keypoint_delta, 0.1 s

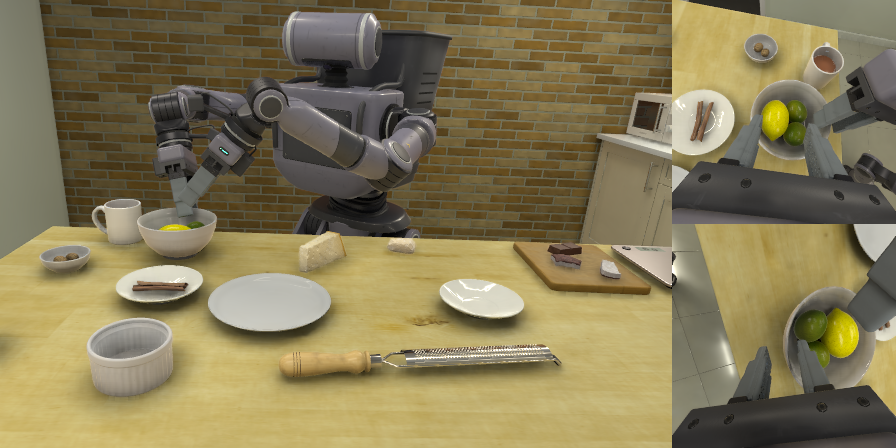R -278 301 927, 24 90 -36, -1 -37 -93, 36. L -239 236 839, -62 79 2, 2 0 100, 54. Camera 362, 1 32 95, 100 -5 0

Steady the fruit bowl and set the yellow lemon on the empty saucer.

R500500500500498496500502504 L490500494494497496500499496
